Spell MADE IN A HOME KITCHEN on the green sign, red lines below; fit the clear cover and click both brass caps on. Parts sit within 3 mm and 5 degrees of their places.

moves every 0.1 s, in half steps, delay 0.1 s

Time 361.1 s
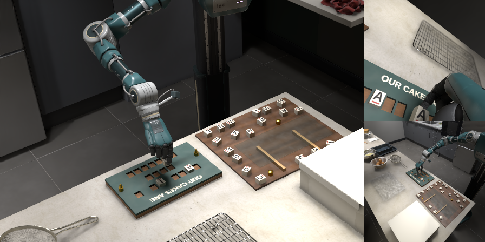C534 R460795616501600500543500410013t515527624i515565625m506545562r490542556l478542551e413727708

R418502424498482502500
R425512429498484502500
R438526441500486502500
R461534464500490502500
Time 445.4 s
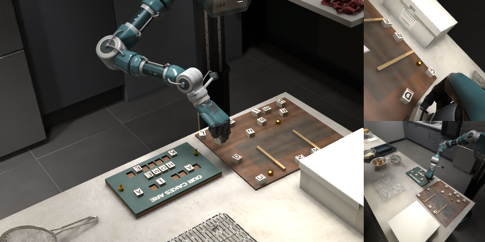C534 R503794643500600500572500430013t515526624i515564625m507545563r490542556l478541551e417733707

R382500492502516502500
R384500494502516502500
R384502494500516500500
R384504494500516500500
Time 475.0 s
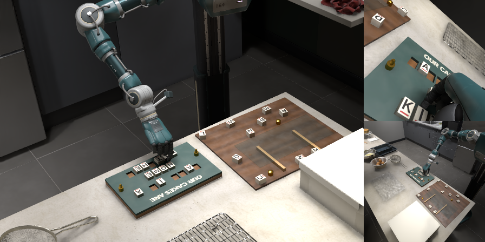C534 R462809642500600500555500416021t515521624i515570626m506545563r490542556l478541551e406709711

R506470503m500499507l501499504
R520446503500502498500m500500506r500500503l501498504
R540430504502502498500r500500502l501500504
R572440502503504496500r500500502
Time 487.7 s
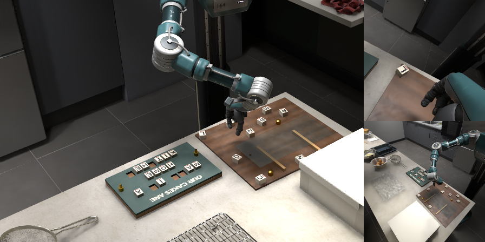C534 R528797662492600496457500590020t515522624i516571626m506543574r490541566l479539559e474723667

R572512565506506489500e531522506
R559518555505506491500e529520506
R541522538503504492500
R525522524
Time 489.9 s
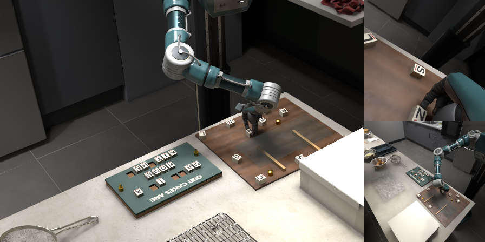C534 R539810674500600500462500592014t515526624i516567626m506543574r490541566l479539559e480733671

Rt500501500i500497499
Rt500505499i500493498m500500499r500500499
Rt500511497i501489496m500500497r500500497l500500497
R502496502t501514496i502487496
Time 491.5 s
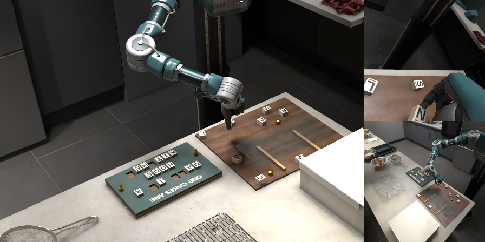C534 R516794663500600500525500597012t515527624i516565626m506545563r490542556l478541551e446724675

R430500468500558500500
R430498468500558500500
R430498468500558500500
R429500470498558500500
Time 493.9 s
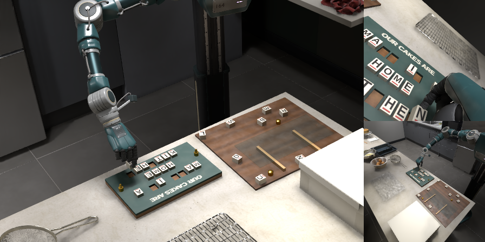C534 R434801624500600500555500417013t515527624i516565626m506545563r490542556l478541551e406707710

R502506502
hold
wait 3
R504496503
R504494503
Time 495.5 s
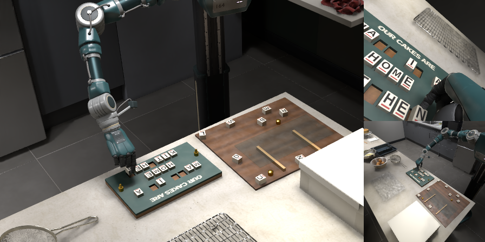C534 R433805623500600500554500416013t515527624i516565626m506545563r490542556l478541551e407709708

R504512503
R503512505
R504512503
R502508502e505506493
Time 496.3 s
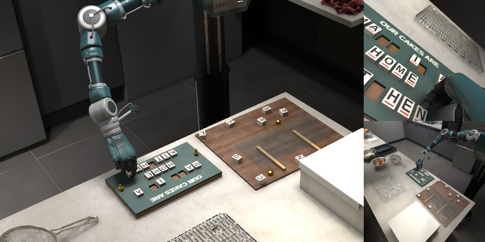C534 R433809623500600500554500416012t515527624i516565626m506545563r490542556l478541551e408710707

Rt501509498i501490497r500501500l500501500
R502498502t500503499i500496499
R502496502t500499500i500501500r500499500l500499500
Rt500499500i500501500r500499500l500499500
Rt500498500i500502500
R504494503t500498500i500502500
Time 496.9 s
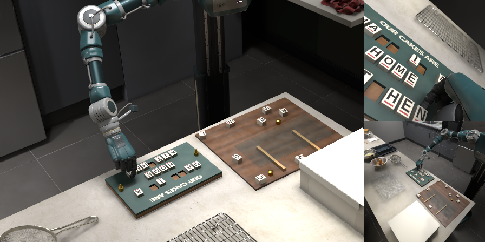C534 R433809623500600500554500416015t515526624i515567626m506545563r490542556l478541551e408710707

Rt500494500i500507500m500500502r500500501l501500501
R504490503t500494500i500507500m500499506r500499502l501498503
R503482505t500496500r500499506l501499505
R505468505500496500500m500500506l500499503
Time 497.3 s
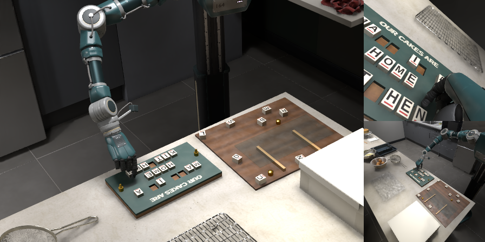C534 R433808623500600500554500416024t515520624i515574626m506544566r490541558l478539553e408709708

R517448506500484500500m500500506l500500502
R531432506500470498500m500500505r500500502l500500502
R547442511503456496500r500500502l501500502
R557468512505446497500i500499500r500500502
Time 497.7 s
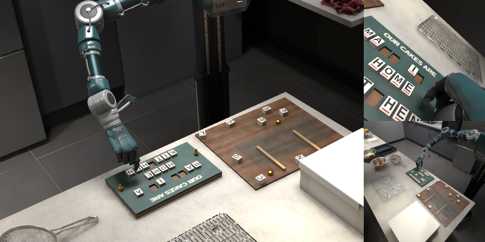C534 R437797624501600500565499424025t515519624i515575626m506544573r490540563l478539557e406706709

R561488511505440497500m500500501r500500502l501500502
R561494511505438497500r500500502
R561496513505440497500l500500502
R561498513504440499500e537522453
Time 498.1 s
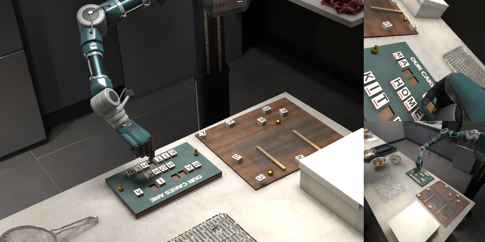C534 R447795626502600503588500452024t515519624i515574626m506544574r490540565l479539559e410710704

R561498514506440501500
R561496513506438501500
R561498513506440501500
R561500513506440501500
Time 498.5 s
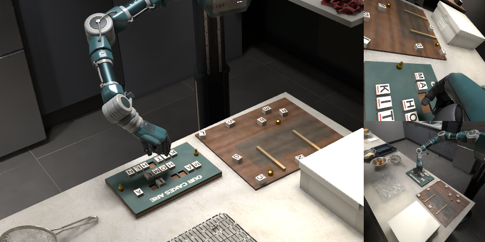C534 R461794628500600508600500499024t515519624i515574626m506544574r490540566l478539560e420715692

R561500513506440501500
R561498513506440503500
R561498513506440503500
R561498514503440505500e572508449
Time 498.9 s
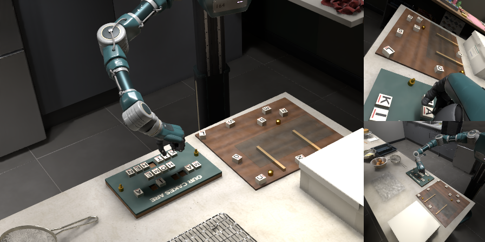C534 R473795630496599511592499540024t515519624i515574626m506544574r490540566l478539560e432719682

R563498515503440505500e573502454
R563496515503440505500
R563498515503440505500
R561498514503440506500
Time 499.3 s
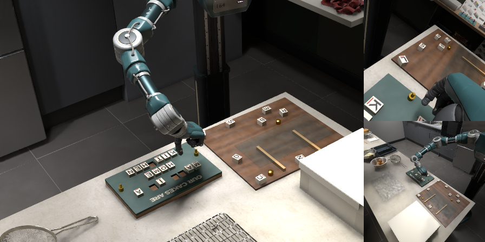C534 R484795632489599511570500571024t515519624i515574626m506544574r490540566l478539560e443720676

R561500514503438506500
R561498514501438506500
R560498516501440506500
R560498516501440506500e575496482
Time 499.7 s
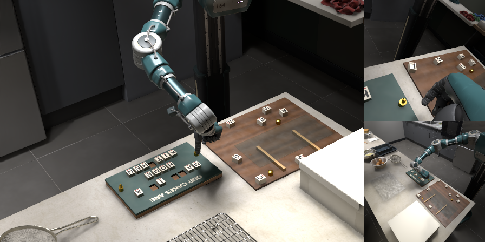C534 R497795634481598506529500596024t515519624i515574626m506544574r490540566l478539560e461721669

R560500516501440506500e577496484
R560498516499440506500e570492488
R560500516499440506500
R560498516497440506500
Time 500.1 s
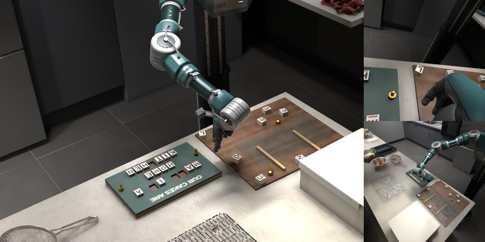C534 R509794637477597497486500599024t515519624i515574626m506544574r490540566l478539560e475720666

R560502516497440506500
R558506516497440506500
R554518516497444506500
R548526515497450504500
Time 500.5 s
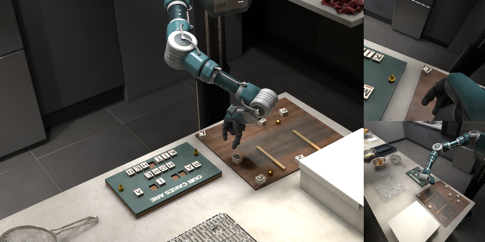C534 R521796639477596486447500585024t515519624i515574626m506544574r490540566l478539560e487720666

R537530511498462502500
R525526510498474502500
R511516506498488502500
R505506505
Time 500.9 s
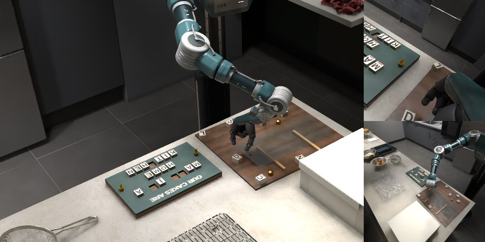C534 R528801640480596479428500569024t515519624i515574626m506544574r490540566l478539560e494722667

hold
hold
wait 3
R498500502
Re504494499
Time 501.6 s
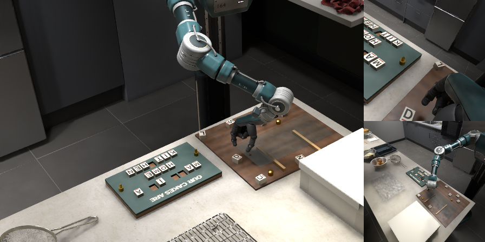C534 R528802640480596479427500569024t515519624i515574626m506544574r490540566l478539560e493722667

R499500504
hold
hold
R494504497
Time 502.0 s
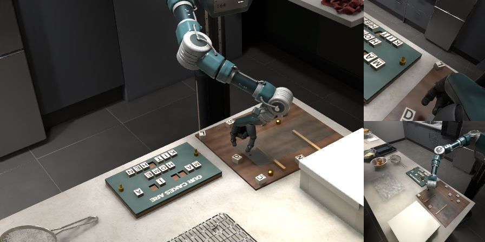C534 R528802640480596479427500569024t515519624i515574626m506544574r490540566l478539560e494722667

R489512494
R483524492
R485532492
R491532495
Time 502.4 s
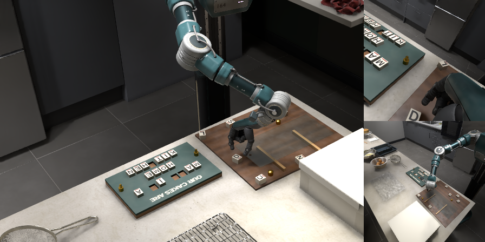C534 R525806638480596479428500569024t515519624i515574626m506544574r490540566l478539560e493724668

R498524500
hold
hold
R502498502
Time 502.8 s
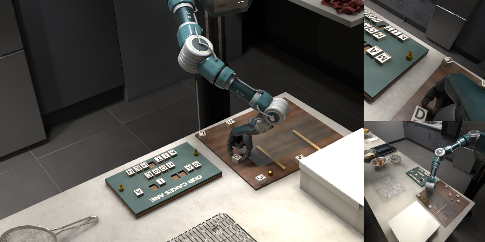C534 R524810638480596479428500569024t515519624i515574626m506544574r490540566l478539560e494726669

hold
Rt500502501i500496500
R501500504t500504501i500494500
Rt500504500i500493499
R502502502t500506500i500493500
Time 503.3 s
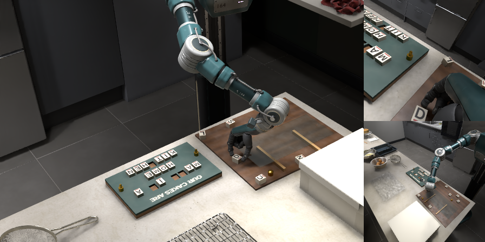C534 R525810638480596479427500569019t515522625i515569626m506544574r490540566l478539560e495726669

Rt500505500i500494500
Rt500505500i500495500
R499496504t500502499i500497499
R499494504t500507498i501492498m500500498r500500499l500500499
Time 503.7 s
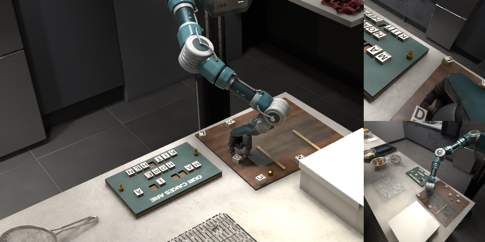C534 R525810638480596479427500569014t515525625i515565626m506544574r490540566l478539560e495726669

R500490502t501512497i502488496m500500497r500500497l501500497
R502478502t501513497i502487496m500500497
R500464502500504500500t501514497i502487496m500500497r500500497l501501497
R492450499500518500500m500500497r500500497l501501497
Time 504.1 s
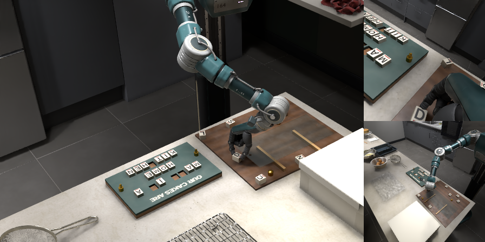C534 R525806638480596479428500569013t515526624i516564625m506544571r490540563l479539557e493724668

R484444496500534500500m500500497
R479456493500548500500m500500497r500500497l500500498
R475476490500556500500
R473492490500560500500m500500497r500501497l500500498e490500501
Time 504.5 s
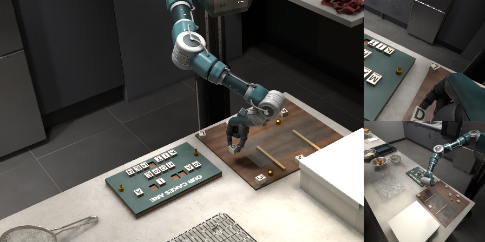C534 R520798636474596486452500588013t515526624i516564625m507544567r490540560l479540554e488721666

R471496490500560500500
R471498488500560500500m500500497r500501498l500501498
R471498490500560500500
R471500490500560500500m500501498r500501499
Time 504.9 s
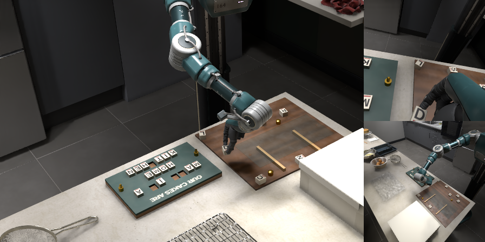C534 R514797634470596498493500600013t515526624i516564625m507544564r490541557l478541552e485722667

R471498490500560500500
R471498490500560500500
R471498490498560500500t502514496r499501499l500501499
R471498492498560500500
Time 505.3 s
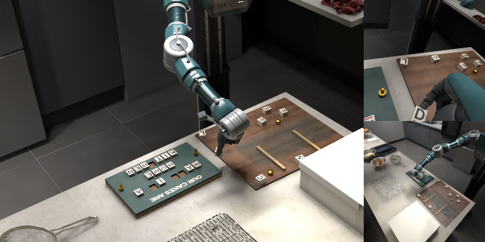C534 R508797632472595511535500594013t515526624i516564625m507545563r490542557l478541551e479724667

R469498492500560500500e455500504
R469500492500560498500
R471498490498560498500
R471498492500560500500
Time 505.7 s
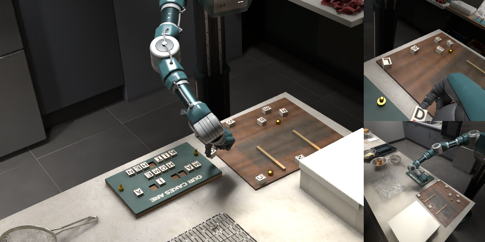C534 R503798630478595520567500574013t516526624i516564625m507545563r490543556l478542551e470724668

R469498492500560500500
R469500494500560500500
R469498494498560498500e426498522
R471498494498560498500
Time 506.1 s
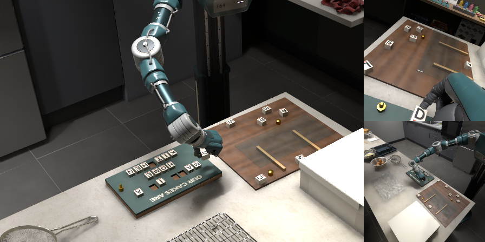C534 R496798627489595528594500535013t516526624i516564625m507545563r490543556l478542551e452725673

R469498492500560500500
R471498494500560500500
R469498492500560500500
R469498494498560498500
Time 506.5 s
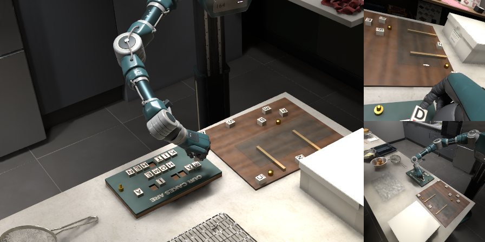C534 R490797625502595530600501493013t516526624i516564625m507545563r490543556l478542551e437724681

R469498494500560498500
R471498494500560500500e444484539
R471500494500560500500e448480537
R470500496498560500500e450478538
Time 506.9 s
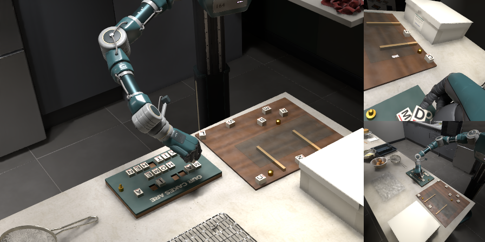C534 R483798623514595527588501453013t516526624i516564625m507545563r490543556l478542551e425721689

R470500496498558500500
R472504496500556500500
R476510497500550498500
R484518498500536500500
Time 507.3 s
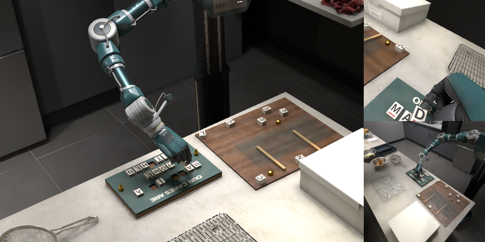C534 R478799621523595519563500422013t516526624i516564625m507545563r490543556l478542551e418717696

R490522499500522500500
R498516502500510500500
hold
hold
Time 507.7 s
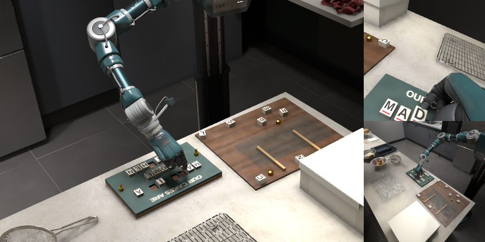C534 R476802621525595517555500416013t516526624i516564625m507545563r490543556l478542551e417717696

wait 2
R500504500
R500508498
R500514498
R500514500
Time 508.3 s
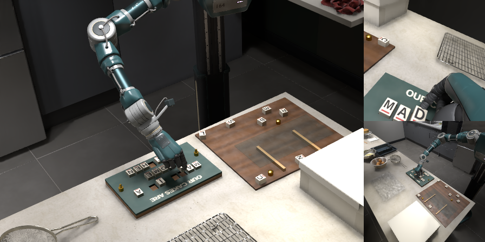C534 R476803620525595517555500417013t516526624i516564625m507545563r490543556l478542551e418719696

R502516502
R503514505
R502512502
R502512502
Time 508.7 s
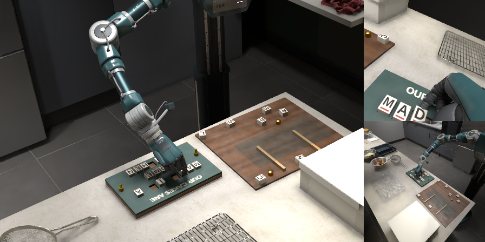C534 R476806620525595517555500417013t516526624i516564625m507545563r490543556l478542551e419720696

R502512502
R501512504
hold
hold
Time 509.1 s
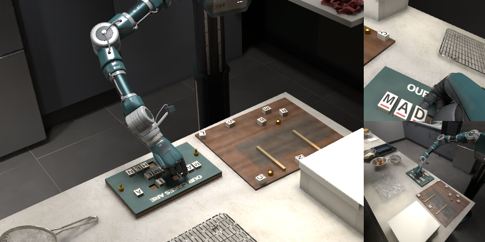C534 R476809620525595517555500417013t516526624i516564625m507545563r490543556l478542551e420722695

R502500502t501510498i501490498
R502498502t500503499i500497499
Rt500499500i500501500
R502496502t500499500
Rt500498500i500502500
Rt500498500i500502500
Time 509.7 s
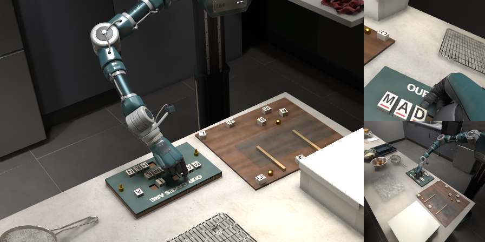C534 R476809620525595517555500417016t516524624i516566626m507545563r490543556l478542551e420722695

R501494504t500494500i500507500m500500502r500499501l500499501
R501492504i500507500m500499506r500497503
R502482502t499497500r500498506l500499504
R506470503m500500506r500499504l501497505
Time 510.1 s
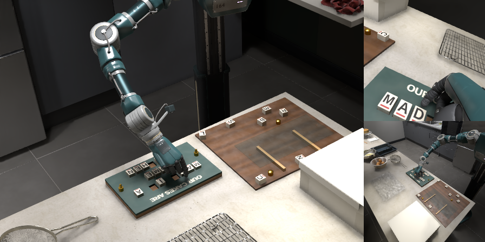C534 R476808620525595517555500417024t516519624i516573626m507544567r490541558l478541552e419721696

R517450506500508500500i499501500m500500506r500500503l501499506
R531436510500514500500r500500502e484454502
R542446514500520500500r500500502l500501503
R549466513500522500500r500500502
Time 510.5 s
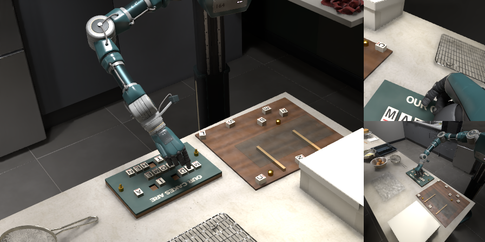C534 R481797621526596514548500412025t515519624i515574626m507544574r490540563l478540558e416713696

R550486515502524500500r500500502
R553490513502526500500r500500502l501499501
R556494516500528500500r500500502
R562494517500530500500
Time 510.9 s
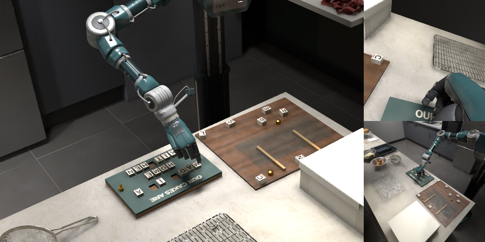C534 R491795623528596510531501405025t515519624i515574626m507544574r490540565l479539560e417712694

R574498518500536500500
R586498520500542500500
R602498522500550500500
R612498522498554500500e579564456
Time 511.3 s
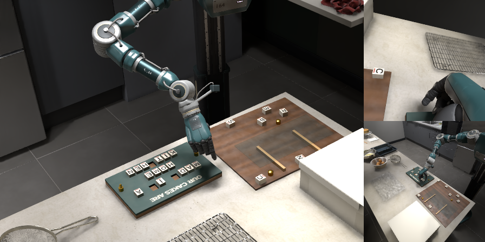C534 R508795626529596502503501400025t515519624i515574626m507544574r490540566l479539560e425722690

R618500522498558500500e602570452
R618498522498558500500e620568452
R618500524500558500500e637566459
R618500524500558502500e652560465
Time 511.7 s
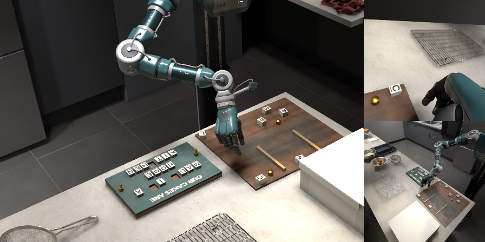C534 R531794629528595489464500407025t515519624i515574626m507544574r490540566l479539560e448736681

R620500525502560502500e665552477
R620500525500558502500e673542490
R620502525500558500500e677528504
R616506524500556500500e677516519
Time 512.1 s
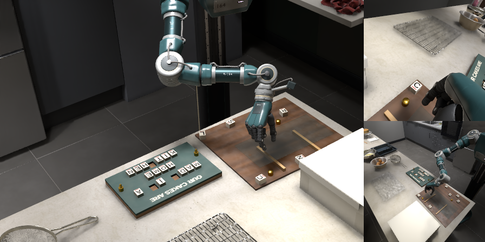C534 R555795633521595479429500429025t515519624i515574626m507544574r490540566l479539560e482745678

R606516521500552500500e667506531
R592528521500544502500e649492535
R564532517500532500500e608480525
R537526509500518500500e567478513
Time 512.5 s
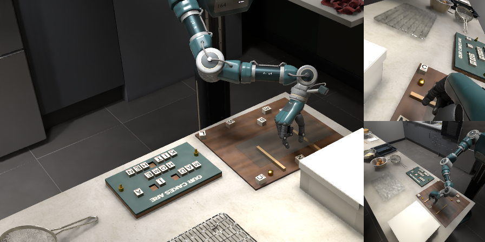C534 R573799637514596474412500453025t515519624i515574626m507544574r490540566l479539560e507745683

R512516504500508500500e529486506
hold
hold
hold
